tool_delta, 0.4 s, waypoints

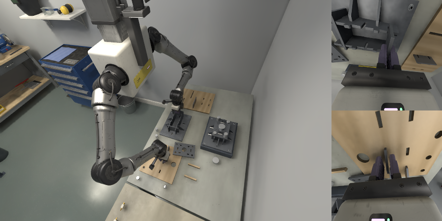R -146 981 398, 0 100 0, -92 1 39, 18. L -26 919 751, -1 100 0, 40 0 92, 6. Base. Camera 1022, -10 76 64, 99 13 0

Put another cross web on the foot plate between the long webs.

R501500513500500500500 L501500525500500500494 B500500500
